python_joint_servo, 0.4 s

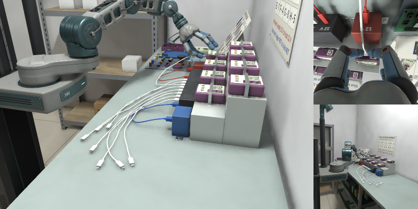R joints -34 -37 64 45 64 42 -28, 593 502 924, 65 -14 -74, 59 71 38, 82, tips 0 -18 156, 18 0 156, 0 83 158, -87 0 158. Torso joints 573. Base. Camera 742 -796 1276, -26 86 -44, 96 28 -1
arm.servo_j([-0.595, -0.641, 1.120, 0.793, 1.109, 0.738, -0.493])
arm.gripper.move(0.082)
arm.move_thumb(0.000, -0.018, 0.156)
arm.move_index(0.018, 0.000, 0.156)
arm.move_middle(0.000, 0.083, 0.158)
arm.move_ring(-0.087, 0.000, 0.158)
torso.move(0.573)
base.move(0.000, 0.000, 0.000)

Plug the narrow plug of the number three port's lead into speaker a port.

arm.servo_j([-0.422, -0.836, 1.089, 0.848, 1.036, 0.707, -0.347])
arm.gripper.move(0.067)
arm.move_thumb(0.000, -0.006, 0.150)
arm.move_index(-0.003, 0.000, 0.145)
arm.move_ring(-0.088, 0.000, 0.158)
